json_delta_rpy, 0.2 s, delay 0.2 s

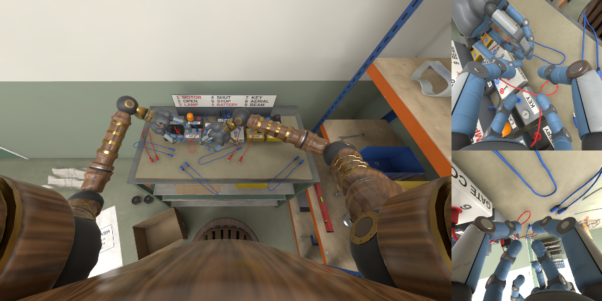R 603 112 139, 1 64 -76, -50 66 55, 32, tips 0 -26 179, 26 0 179, 0 26 179, -26 0 179. L 612 221 215, 0 -71 -71, -100 0 0, 58, tips 0 39 179, 39 0 179, 0 -38 179, -39 0 179. Base. Head 0 60. Camera 104 2 919, 50 0 -87, 0 -100 0

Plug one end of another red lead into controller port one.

{"right": {"position": {"x": -4.9, "y": -19.1, "z": -5.7}, "rotation": {"roll": -7.0, "pitch": 7.8, "yaw": -15.1}}, "left": {"grip": 0.30}}
